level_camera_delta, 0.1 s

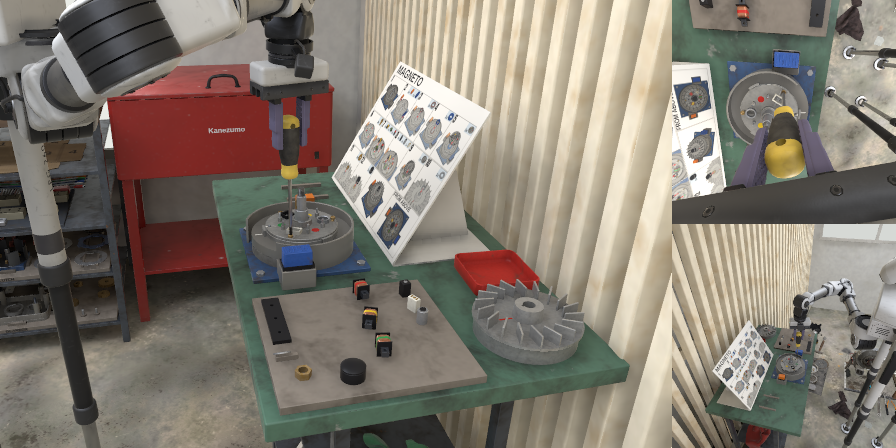R -66 306 954, -1 100 2, -86 0 -51, 31. Base. Camera 519, 1 43 90, 100 -2 0

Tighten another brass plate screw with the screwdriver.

R500494500500466500493 B500500500
